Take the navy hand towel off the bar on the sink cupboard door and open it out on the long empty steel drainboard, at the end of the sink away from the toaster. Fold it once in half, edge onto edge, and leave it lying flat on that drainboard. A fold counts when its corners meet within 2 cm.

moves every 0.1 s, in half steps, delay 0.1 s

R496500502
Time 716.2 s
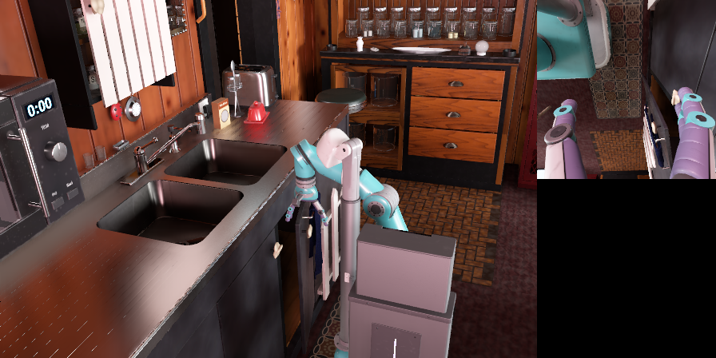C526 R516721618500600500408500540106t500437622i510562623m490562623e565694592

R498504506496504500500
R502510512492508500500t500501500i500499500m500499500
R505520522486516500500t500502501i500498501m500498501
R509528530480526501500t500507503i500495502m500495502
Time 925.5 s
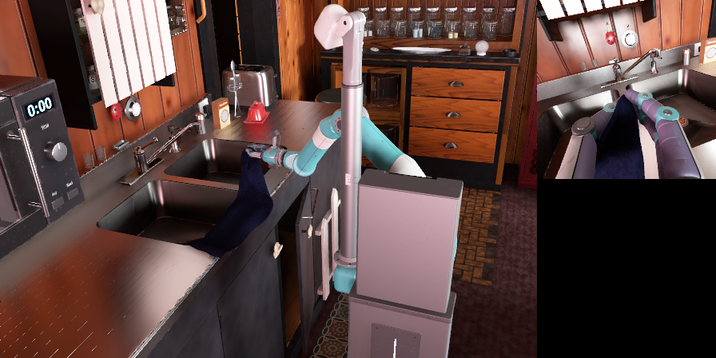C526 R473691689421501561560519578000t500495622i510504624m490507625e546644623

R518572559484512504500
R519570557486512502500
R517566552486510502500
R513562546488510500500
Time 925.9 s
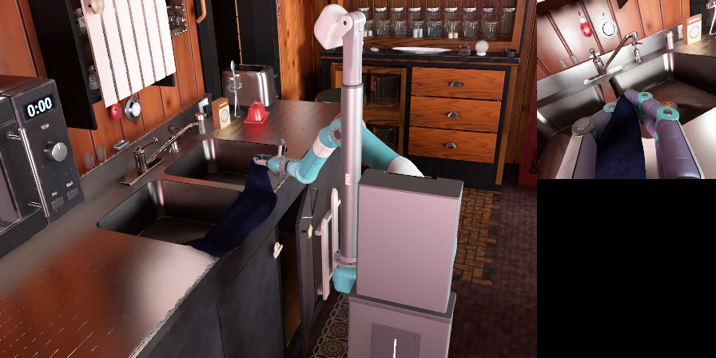C526 R478705700426506567565529570000t500495622i510504624m490507625e546654630

R509558540490508500500
R507554536492506498500
R505548532492506498500
R505542528492506498500
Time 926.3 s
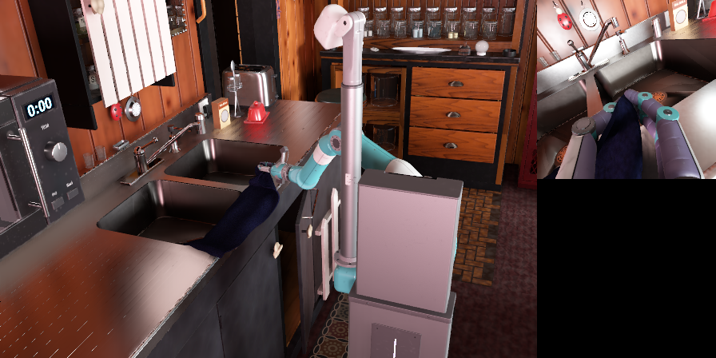C526 R481716707429511570569533565000t500495622i510504624m490507625e545663634

R503534522494504498500
R502526516
R498514510498502498500
hold
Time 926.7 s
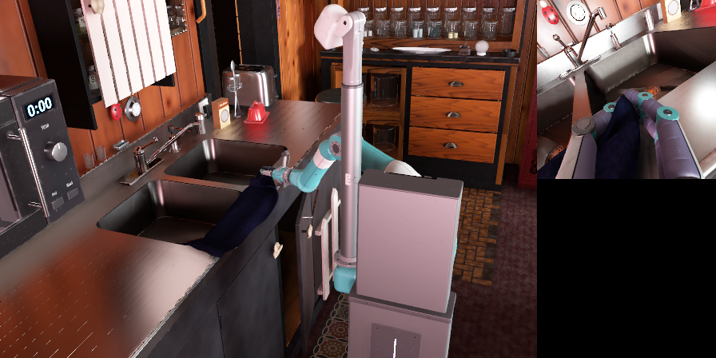C526 R482721710431514571571534562000t500495622i510504624m490507625e546667636

hold
hold
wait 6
R500504512
R503504520500502500500
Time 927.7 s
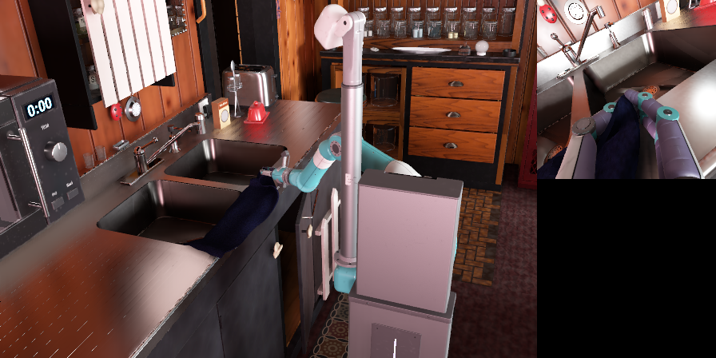C526 R482720710431515571571534562000t500495622i510504624m490507625e546667636

R509504532500504500500
R515504540500506500500
R519504547500506500500
R519504551500506500500
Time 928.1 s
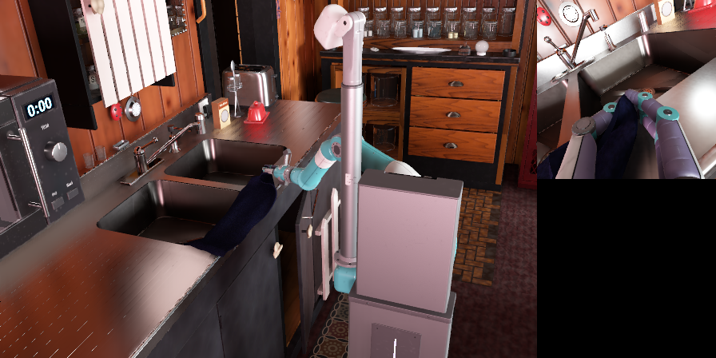C526 R485721717433514573573534560000t500495622i510504624m490507625e548670638

R519504553500506500500
R521504553500506500500
R519504551500506500500
R517506546500506500500
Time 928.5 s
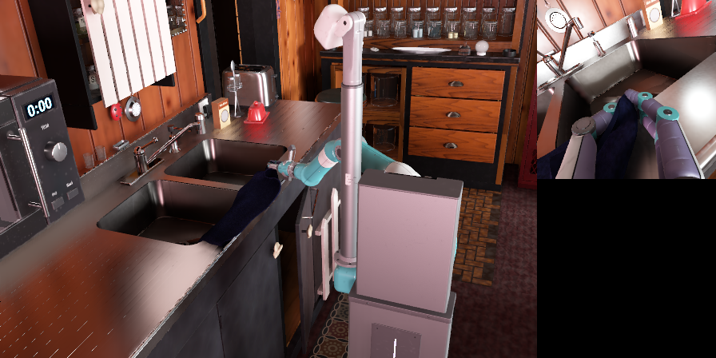C526 R490720727436514576575534557000t500495622i510504624m490507625e551675641

R509504536500506500500
R505504526
R502504516
R498506510
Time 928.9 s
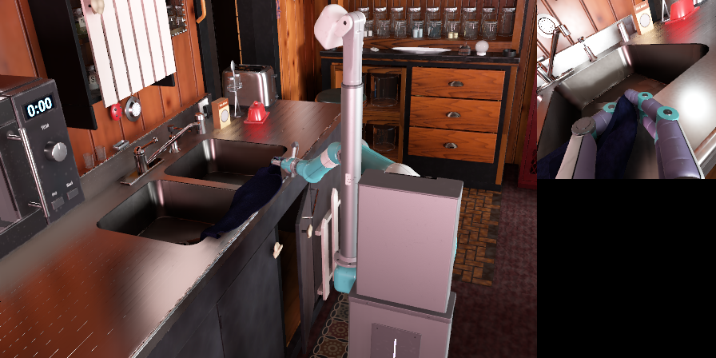C526 R493720733438514578577534555000t500495622i510504624m490507625e552678642

hold
hold
hold
hold
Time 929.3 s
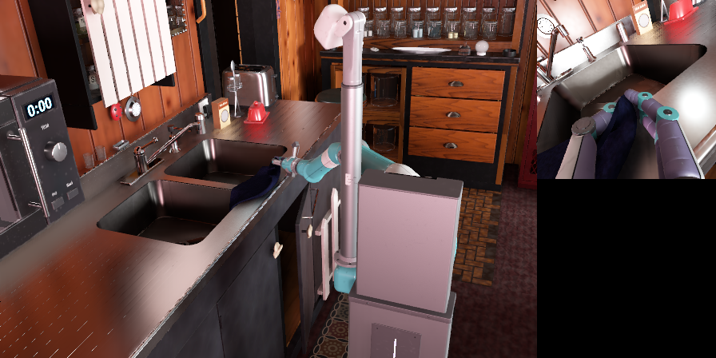C526 R493721733439514578577534555000t500495622i510504624m490507625e552679642

hold
hold
hold
hold
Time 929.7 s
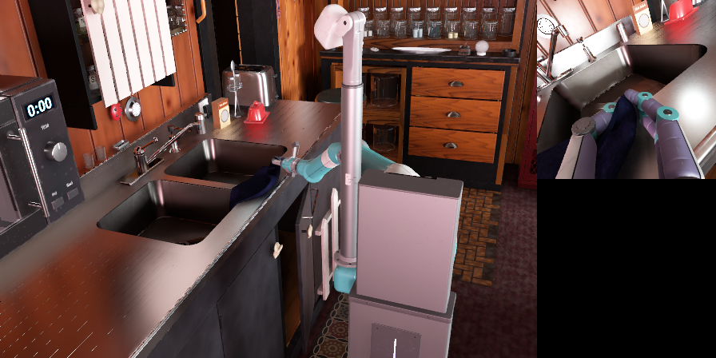C526 R493721733438514578577534555000t500495622i510504624m490507625e552679642

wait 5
R494500504
R492494500
R490488494502498502500
R488482490502496504500
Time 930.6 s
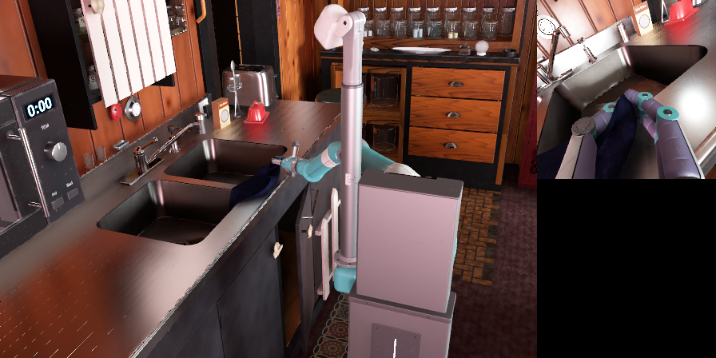C526 R493719732438514578576534555000t500495622i510504624m490507625e552676642

R488476486500496504500
R486470482500496504500
R485464478502494504500
R483458474502492506500
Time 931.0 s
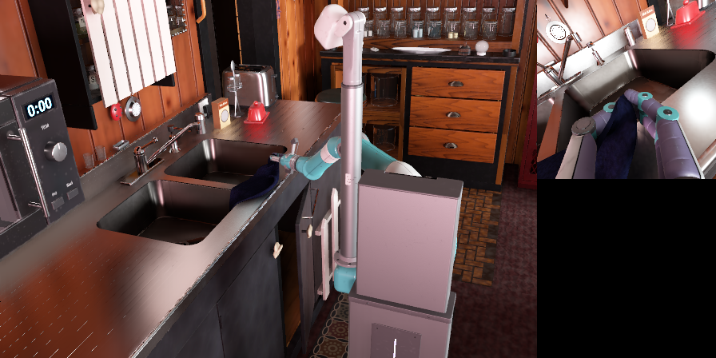C526 R491713727436511576574536557000t500495622i510504624m490507625e552668640

R481450469500492508500
R479442465500492510500
R477432461500490510500
R475426459500488512500
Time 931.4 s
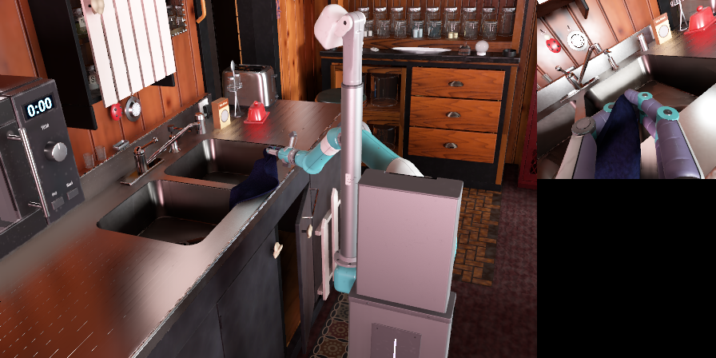C526 R487701719431506572568540562000t500495622i510504624m490507625e552657636

R475420455498488512500
R475414453498488514500
R475412453498488516500
R475410455496488516500
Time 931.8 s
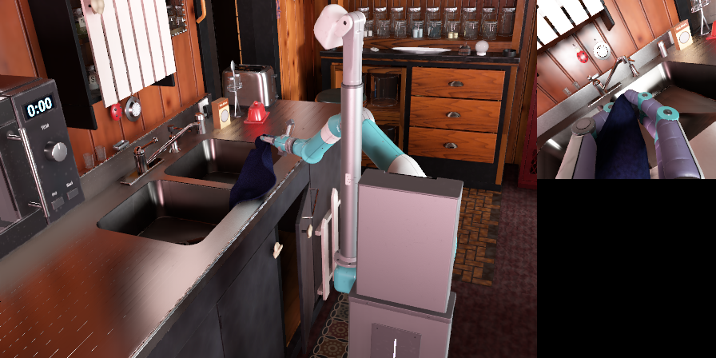C526 R483683709425500566558547566000t500495622i510504624m490507625e553644629

R475408455494486516500
R475406455494486516500
R477404455494486518500
R477402457492486518500
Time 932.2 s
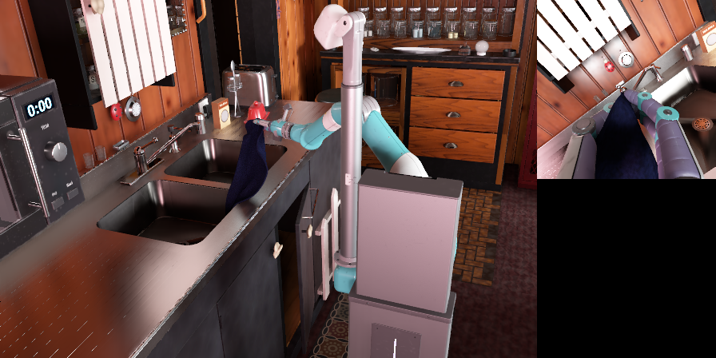C526 R479662699419494559546556569000t500495622i510504624m490507625e556634621

R479400461490486518500
R481398461489486520500
R481398461489486520500
R481398463489486520500
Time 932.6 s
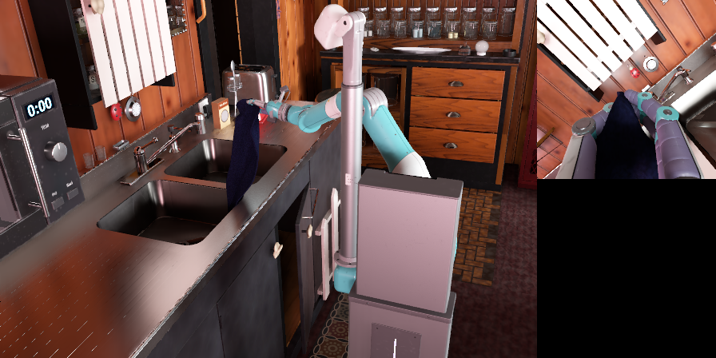C526 R475641689415486551530567568000t500495622i510504624m490507625e559627614

R481398465489486520500
R483398466489484520500
R483396468489484520500
R485396468489484520500
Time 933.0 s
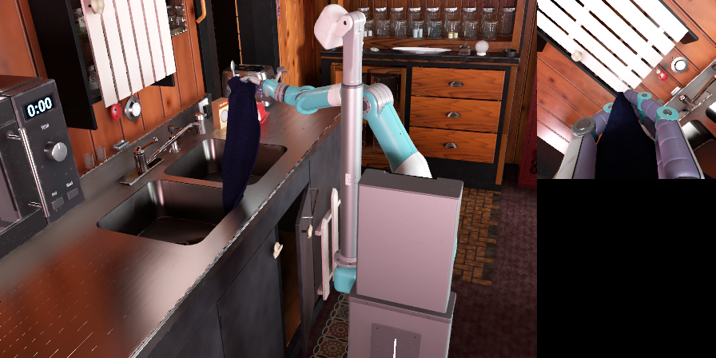C526 R472618681413478543513575565000t500495622i510504624m490507625e561623609

R483402466490484518500
R479408463490482518500
R477416461488482518500
R475424459488482516500
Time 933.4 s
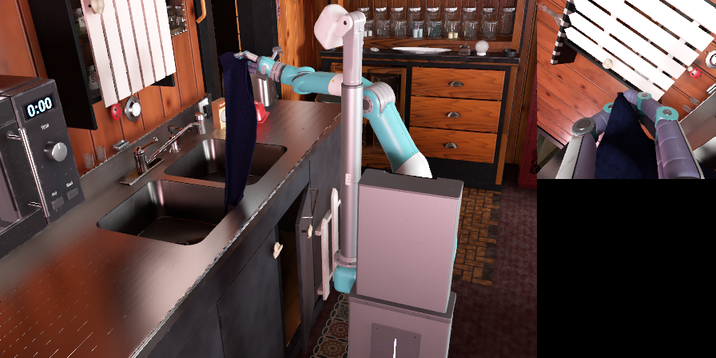C526 R469598672411469535496580560000t500495622i510504624m490507625e561623608

R471432453490482514500
R469442449490482512500
R465452443490482512500
R462460439490482512500
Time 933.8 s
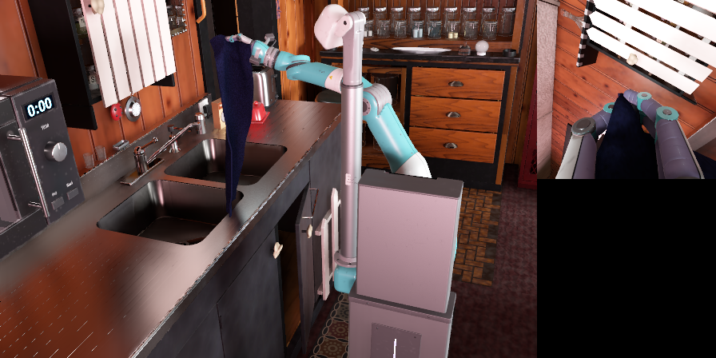C526 R464584661411463526481584551000t500495622i510504624m490507625e558623606

R460468437490482510500
R458478433492482506500
R454488427492480506500
R452494423492480506500
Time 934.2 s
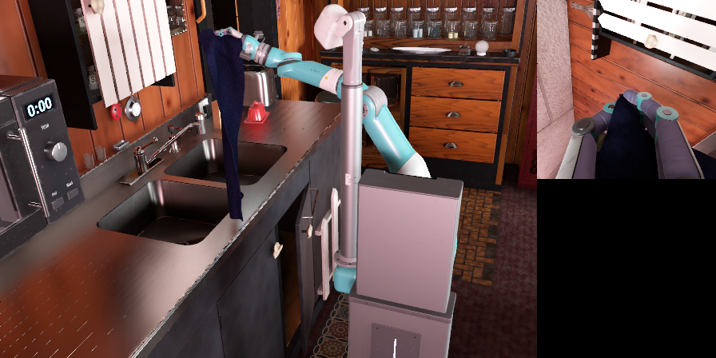C526 R457578646410459517470585542000t500495622i510504624m490507625e554624602

R448502421492482504500
R448506417492482502500
R448508417492480502500
R448508417492480504500
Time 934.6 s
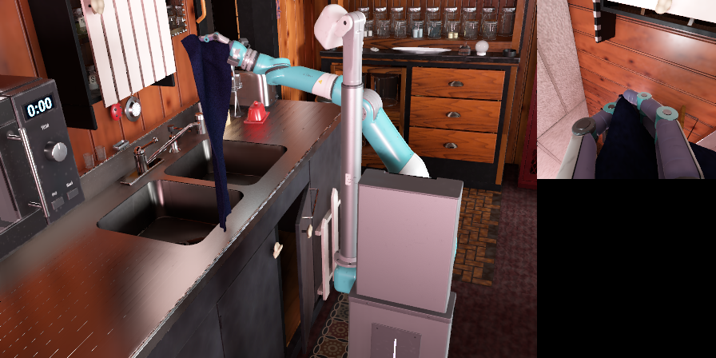C526 R447579627410458508462587533000t500495622i510504624m490507625e550624597

R446508419494480504500
R448506423494482502500
R452504431494484502500
R458504437494486502500
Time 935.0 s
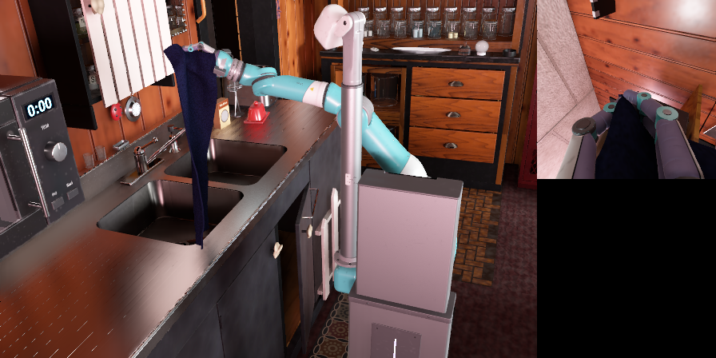C526 R438581610410456498456587523000t500495622i510503623m490507625e544628592

R459504443494486502500
R461502449496488502500
R463500457496490502500
R467500463496490502500
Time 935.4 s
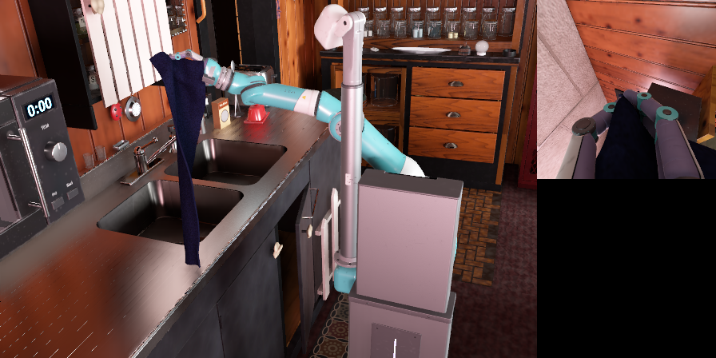C526 R432582597411454492453587516000t500495622i510503623m490507625e538633589

R471500471496492502500
R473498477498494502500
R476496485498496500500
R478496491498496500500
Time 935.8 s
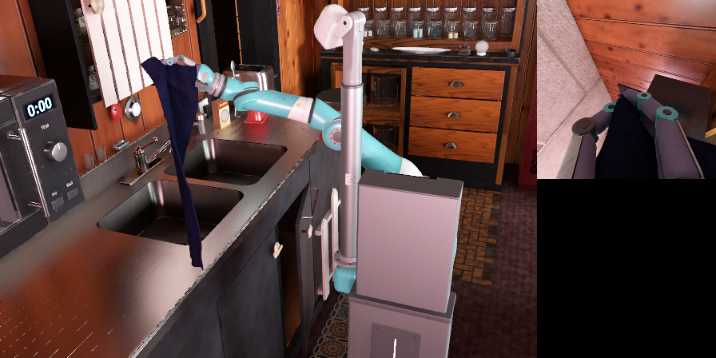C526 R428583590413453489452587511000t500495622i510503623m490507625e534636588

R482494496
hold
hold
hold
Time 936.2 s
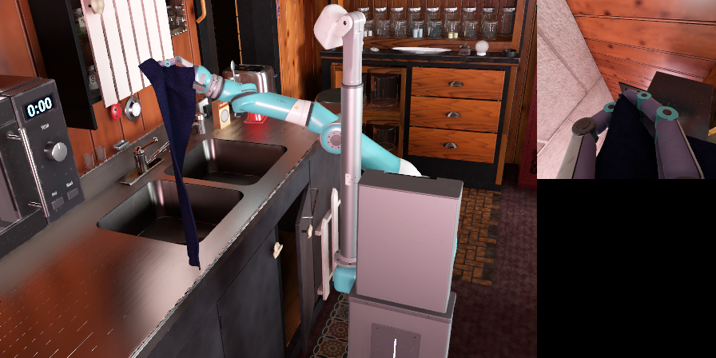C526 R428583588413453488451587510000t500495622i510503623m490507625e533637587

hold
hold
R484490506
hold
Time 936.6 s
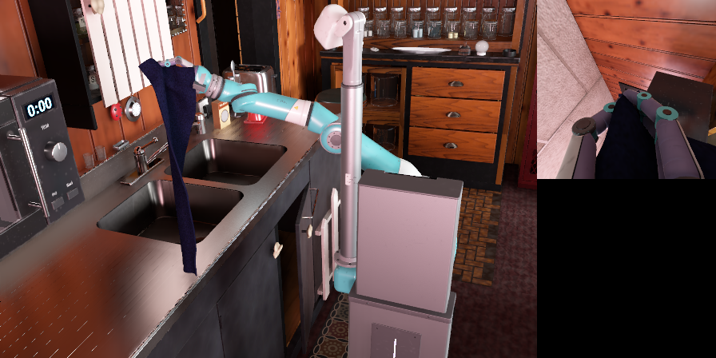C526 R428583589413453488451587510000t500495622i510503623m490507625e533638587

hold
hold
hold
hold
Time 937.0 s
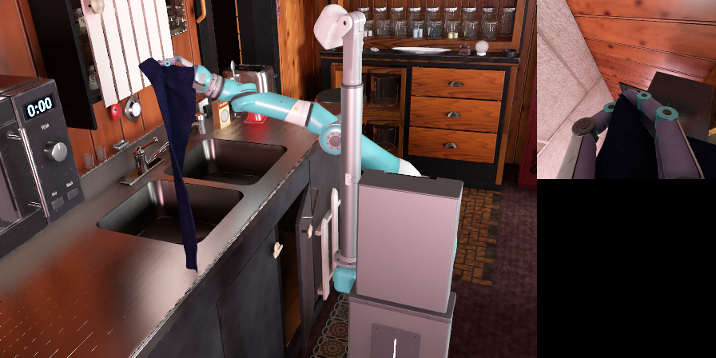C526 R428583589413453488451587510000t500495622i510503623m490507625e533638588

hold
hold
hold
hold
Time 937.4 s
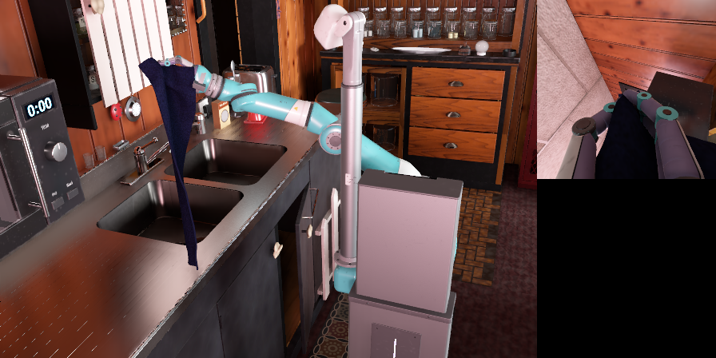C526 R428583589413453488451587510000t500495622i510503623m490507625e533638588

hold
hold
hold
hold
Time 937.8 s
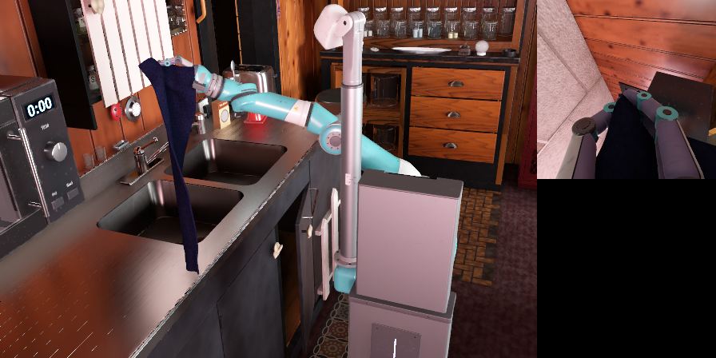C526 R428583589413453488451587510000t500495622i510503623m490507625e533638588

hold
hold
hold
hold
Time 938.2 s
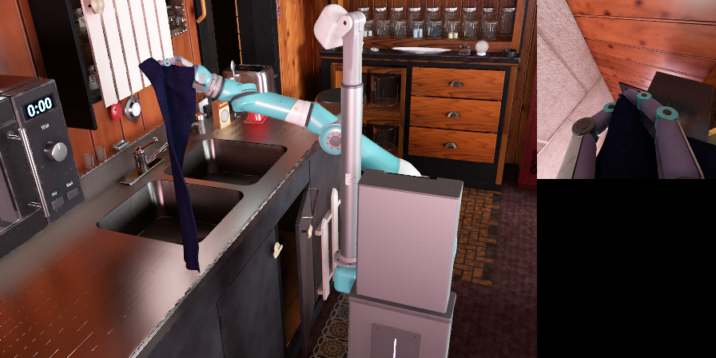C526 R428583589413453488451587510000t500495622i510503623m490507625e533638588

hold
hold
hold
hold
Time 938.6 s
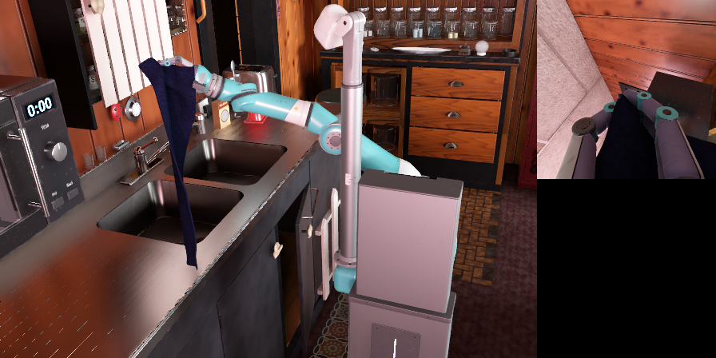C526 R428583589413453488451587510000t500495622i510503623m490507625e533638588

hold
hold
hold
hold
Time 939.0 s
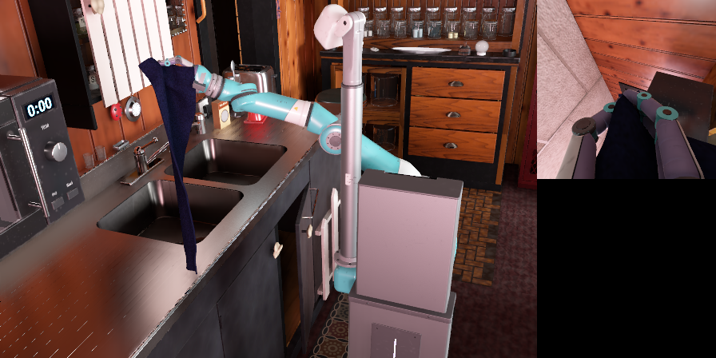C526 R428583589413453488451587510000t500495622i510503623m490507625e533638588

hold
hold
hold
hold
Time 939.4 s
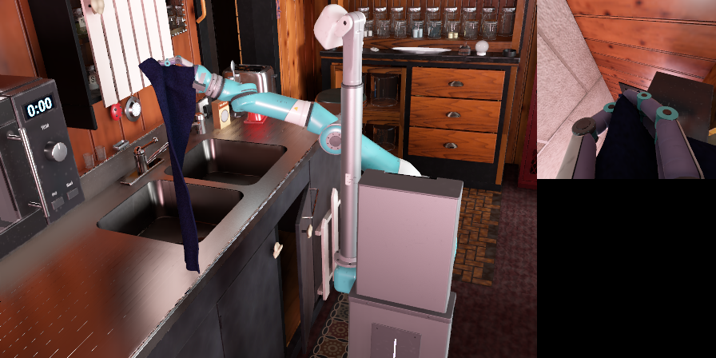C526 R428583589413453488451587510000t500495622i510503623m490507625e533638588

hold
hold
hold
hold
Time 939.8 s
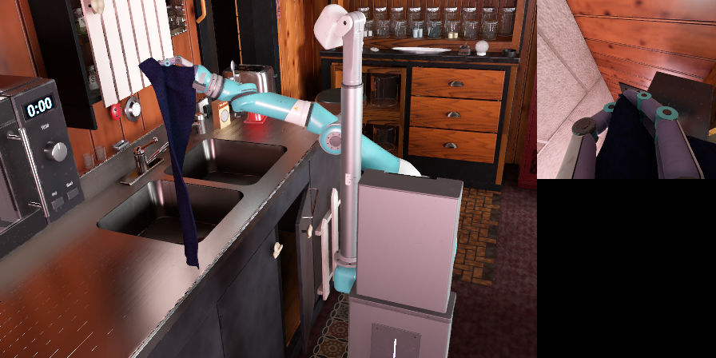C526 R428583589413453488451587510000t500495622i510503623m490507625e533638588

hold
hold
hold
hold
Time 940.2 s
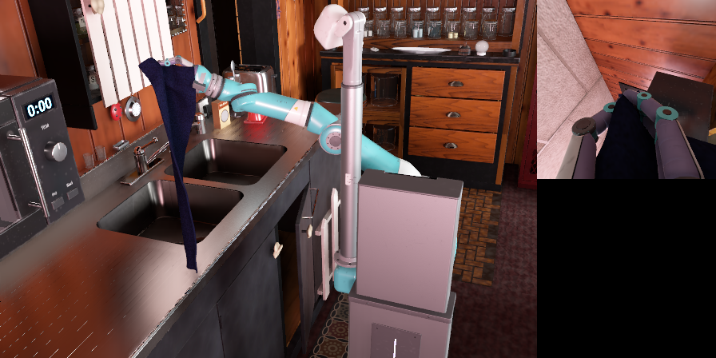C526 R428583589413453488451587510000t500495622i510503623m490507625e533638588

hold
hold
hold
hold
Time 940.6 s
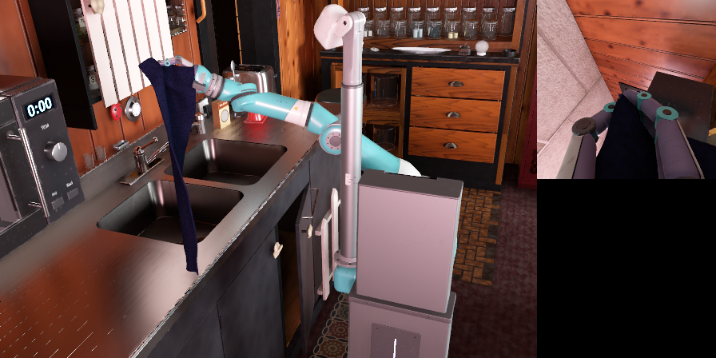C526 R428583589413453488451587510000t500495622i510503623m490507625e533638588

hold
hold
hold
hold
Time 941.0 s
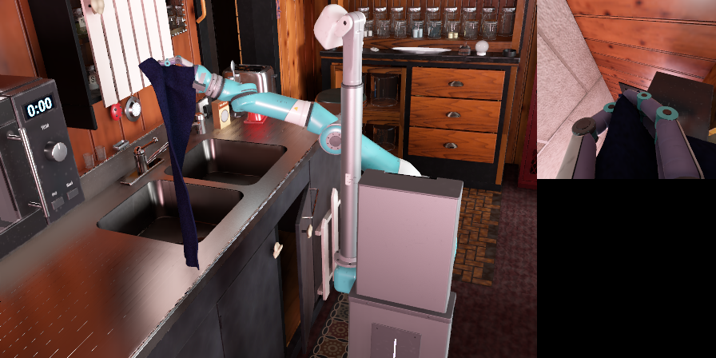C526 R428583589413453488451587510000t500495622i510503623m490507625e533638588

hold
hold
hold
hold
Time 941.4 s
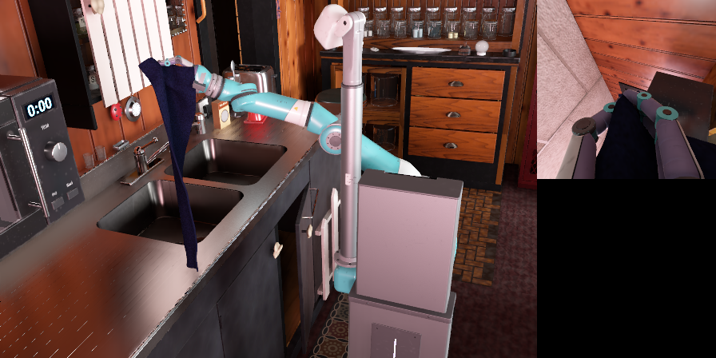C526 R428583589413453488451587510000t500495622i510503623m490507625e533638588

hold
hold
hold
hold
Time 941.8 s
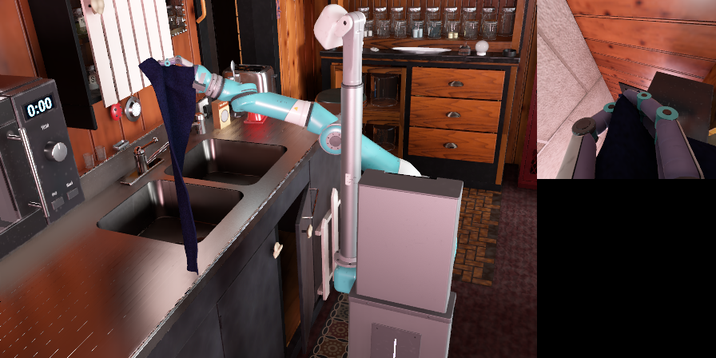C526 R428583589413453488451587510000t500495622i510503623m490507625e533638588

hold
hold
hold
hold
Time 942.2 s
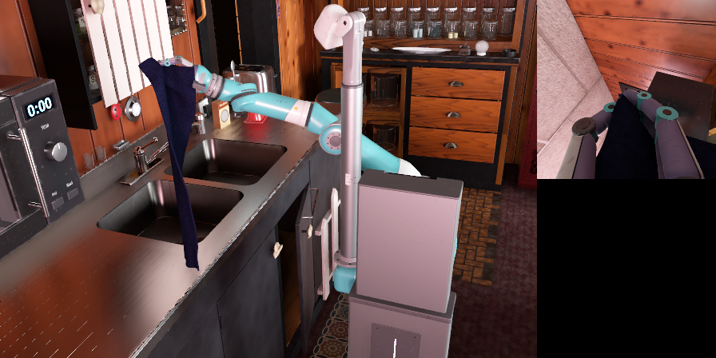C526 R428583589413453488451587510000t500495622i510503623m490507625e533638588

hold
hold
hold
hold
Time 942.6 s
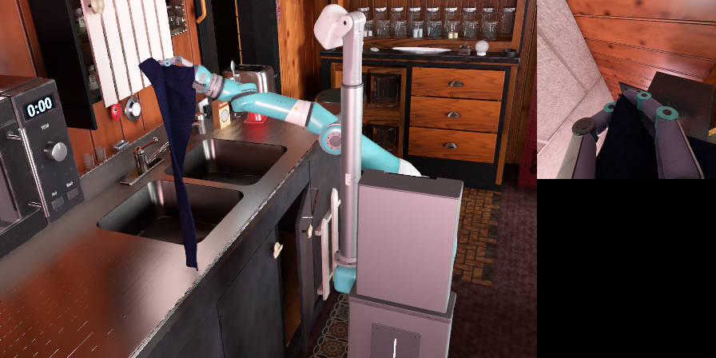C526 R428583589413453488451587510000t500495622i510503623m490507625e533638588

hold
hold
hold
hold
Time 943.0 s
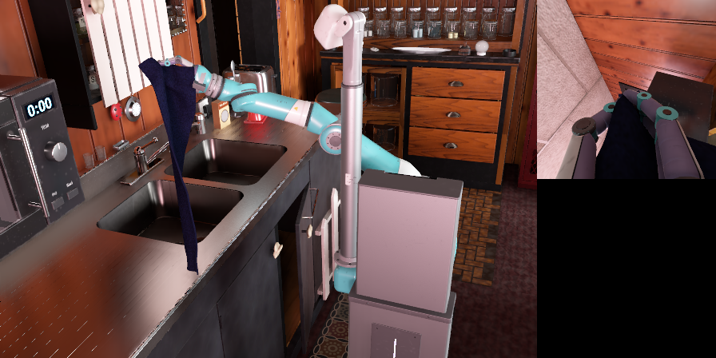C526 R428583589413453488451587510000t500495622i510503623m490507625e533638588

hold
hold
hold
hold
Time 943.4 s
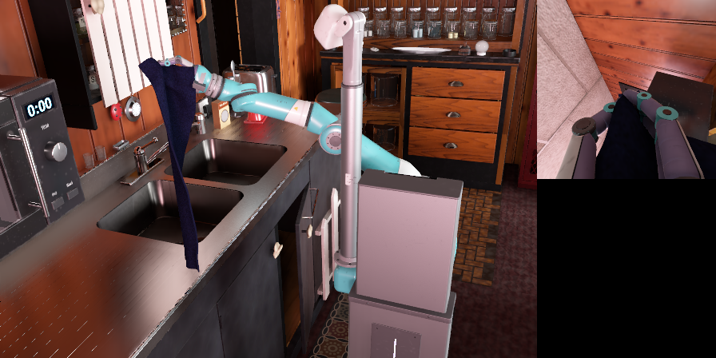C526 R428583589413453488451587510000t500495622i510503623m490507625e533638588

hold
hold
hold
hold
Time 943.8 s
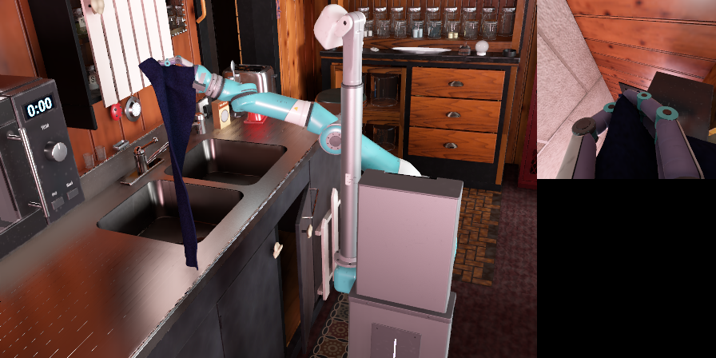C526 R428583589413453488451587510000t500495622i510503623m490507625e533638588

hold
hold
hold
hold
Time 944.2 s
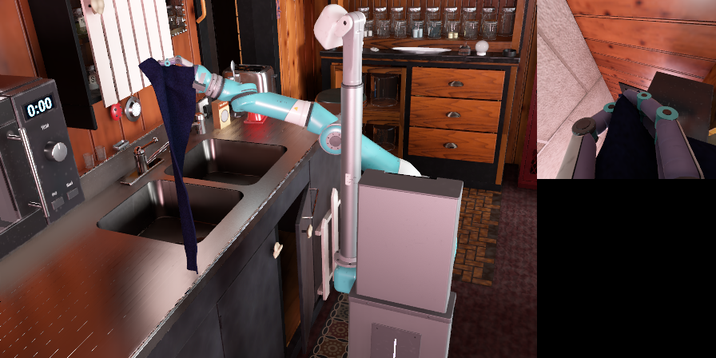C526 R428583589413453488451587510000t500495622i510503623m490507625e533638588

hold
hold
hold
hold
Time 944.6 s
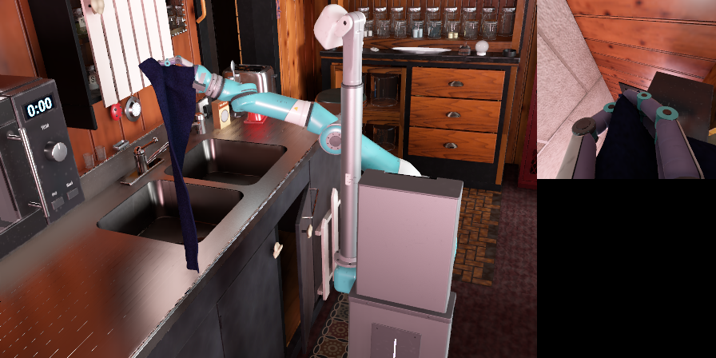C526 R428583589413453488451587510000t500495622i510503623m490507625e533638588

hold
hold
hold
hold
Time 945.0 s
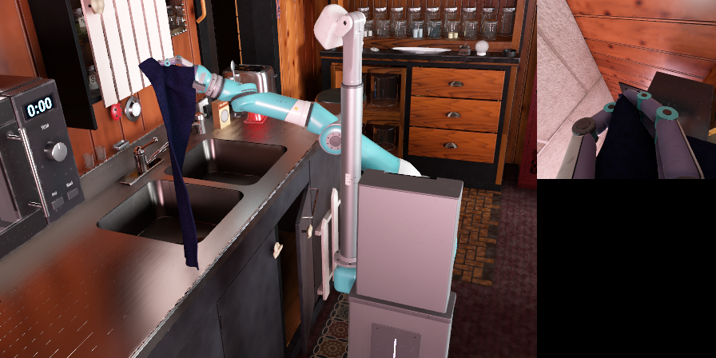C526 R428583589413453488451587510000t500495622i510503623m490507625e533638588

hold
hold
hold
hold
